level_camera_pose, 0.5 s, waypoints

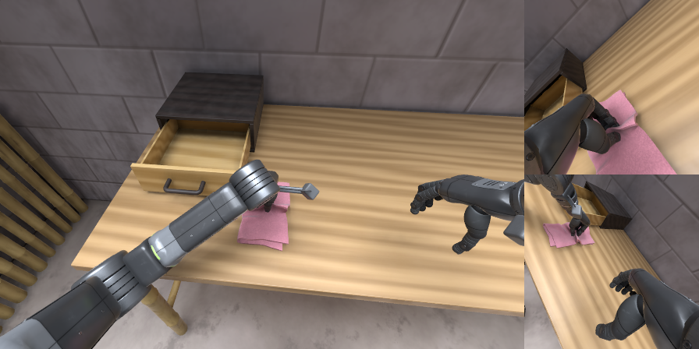R 310 394 244, 0 100 0, -39 0 92, 73, tips 15 3 124, 21 90 125, 4 91 125, -12 91 122, -27 91 109. L 13 533 401, 0 100 2, -13 2 -99, 3, tips 14 -33 125, 21 -50 126, 4 -51 126, -13 -48 122, -28 -49 109. Base. Head 6 43. Camera 556, -1 73 69, 100 1 0
R578599311500600500461500592073t500500500i500500500m500500500r500500500l500500500 L503633350500600502487502401003t500500500i500500500m500500500r500500500l500500500 B500500500 E500500

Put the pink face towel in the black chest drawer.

Rt500501500i500501500r500501500l500502500 L504624351500600501484501401000t507456476i497525486m501514493l500499500 E501500
